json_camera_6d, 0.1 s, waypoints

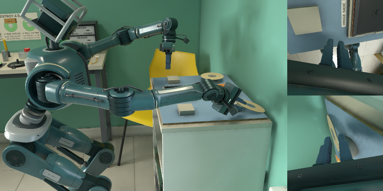R 380 37 1156, 75 27 60, -47 86 21, 16. L 122 -143 1479, -3 98 17, -25 16 -95, 10. Base. Camera 537, -4 -93 -38
{"right": {"position": [0.380, 0.037, 1.156], "rotation": [0.458, 0.437, -0.774, -0.471, 0.858, 0.206], "gripper": 0.016}, "left": {"position": [0.122, -0.143, 1.479], "rotation": [0.968, 0.072, -0.242, -0.251, 0.161, -0.955], "gripper": 0.010}, "base": [0.000, 0.000, 0.000]}

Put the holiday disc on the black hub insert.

{"right": {"position": [0.380, 0.037, 1.156], "rotation": [0.462, 0.434, -0.773, -0.470, 0.860, 0.201], "gripper": 0.016}, "left": {"position": [0.121, -0.143, 1.478], "rotation": [0.971, 0.062, -0.232, -0.239, 0.168, -0.956], "gripper": 0.010}, "base": [0.000, 0.000, 0.000]}
